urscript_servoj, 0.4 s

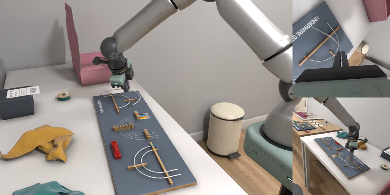R joints 60 43 25 90 -56 63 31, 387 -477 905, -33 -39 -86, -55 -66 51, 3. Torso joints 490. Camera 685 433 1329, -35 -83 -44, -92 39 -1
servoj([1.0489, 0.7544, 0.4410, 1.5739, -0.9699, 1.1076, 0.5482])
rq_move(249)
set_torso([0.490])

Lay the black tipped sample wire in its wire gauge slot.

servoj([1.0664, 0.6722, 0.4737, 1.7305, -1.0695, 0.9420, 0.4146])
rq_move(255)
